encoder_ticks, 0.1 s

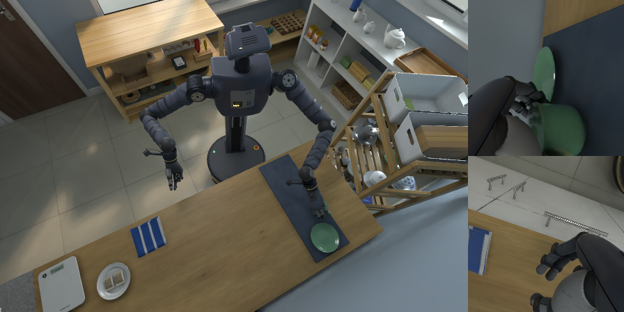R joints -1 61 7 127 -128 83 29, 495 -395 150, 94 0 -33, -33 0 -94, 24, tips 15 27 124, 24 66 125, 6 66 126, -10 40 66, -22 39 59. L joints 50 44 -60 91 11 -68 24, 659 336 54, 21 58 -79, -97 24 -9, 69, tips 15 -4 124, 21 -86 126, 3 -89 125, -13 -86 122, -28 -80 109. Torso joints 715. Base. Camera 887 -145 1201, -45 6 -89, 12 99 1
2038,2737,2130,3497,591,2988,2379,24,15,27,124,24,66,125,6,66,126,-10,40,66,-22,39,59,2617,2551,1371,3085,2178,1274,2325,69,15,-4,124,21,-86,126,3,-89,125,-13,-86,122,-28,-80,109,715,0,0,2048

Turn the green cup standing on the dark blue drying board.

2038,2737,2130,3497,591,2987,2379,24,15,28,124,24,66,125,6,67,126,-10,40,66,-21,39,59,2617,2551,1371,3086,2177,1274,2325,52,16,-18,124,21,-81,126,4,-86,125,-13,-86,122,-28,-85,109,715,0,0,2048
